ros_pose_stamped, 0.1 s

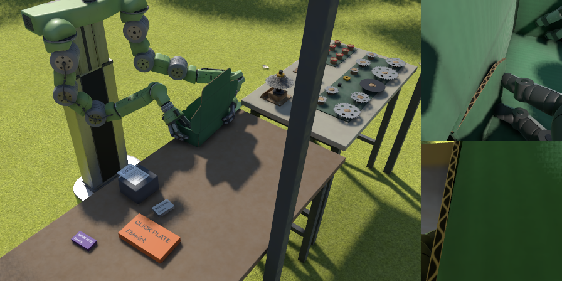R 488 92 814, 68 2 -73, 0 100 3, 6, tips 18 -12 144, 18 9 146, -18 12 148, -18 -8 146. L 536 300 817, 30 -84 -46, -94 -34 1, 9, tips 18 16 143, 18 -10 142, -18 -12 143, -18 10 142. Base. Camera 1527 -986 2002, -49 60 -63, 77 64 1
right_pose: {position: {x: 0.4879, y: 0.0923, z: 0.8137}, orientation: {x: 0.008, y: 0.930, z: 0.015, w: 0.368}}
right_gripper: {position: 0.0057}
right_thumb: {thumb_x: 0.0178, thumb_y: -0.0125, thumb_z: 0.1436}
right_index: {index_x: 0.0184, index_y: 0.0093, index_z: 0.1460}
right_middle: {middle_x: -0.0184, middle_y: 0.0119, middle_z: 0.1476}
right_ring: {ring_x: -0.0184, ring_y: -0.0076, ring_z: 0.1459}
left_pose: {position: {x: 0.5363, y: 0.2997, z: 0.8170}, orientation: {x: 0.702, y: -0.487, z: 0.423, w: 0.302}}
left_gripper: {position: 0.0091}
left_thumb: {thumb_x: 0.0181, thumb_y: 0.0155, thumb_z: 0.1431}
left_index: {index_x: 0.0184, index_y: -0.0095, index_z: 0.1417}
left_middle: {middle_x: -0.0184, middle_y: -0.0120, middle_z: 0.1429}
left_ring: {ring_x: -0.0184, ring_y: 0.0104, ring_z: 0.1416}
base: {forward: 0.0000, left: 0.0000, turn_left: 0.000}

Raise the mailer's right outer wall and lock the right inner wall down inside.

right_pose: {position: {x: 0.4873, y: 0.0908, z: 0.8090}, orientation: {x: 0.007, y: 0.928, z: 0.012, w: 0.373}}
right_gripper: {position: 0.0000}
right_thumb: {thumb_x: 0.0179, thumb_y: -0.0088, thumb_z: 0.1424}
right_index: {index_x: 0.0184, index_y: -0.0004, index_z: 0.1421}
right_middle: {middle_x: -0.0184, middle_y: -0.0156, middle_z: 0.1331}
right_ring: {ring_x: -0.0184, ring_y: 0.0245, ring_z: 0.1239}
left_pose: {position: {x: 0.5398, y: 0.2993, z: 0.8172}, orientation: {x: 0.694, y: -0.499, z: 0.416, w: 0.311}}
left_gripper: {position: 0.0000}
left_thumb: {thumb_x: 0.0181, thumb_y: 0.0031, thumb_z: 0.1378}
left_index: {index_x: 0.0184, index_y: 0.0044, index_z: 0.1346}
left_middle: {middle_x: -0.0184, middle_y: 0.0059, middle_z: 0.1329}
left_ring: {ring_x: -0.0184, ring_y: -0.0046, ring_z: 0.1346}
base: {forward: -0.0002, left: -0.0001, turn_left: 0.000}
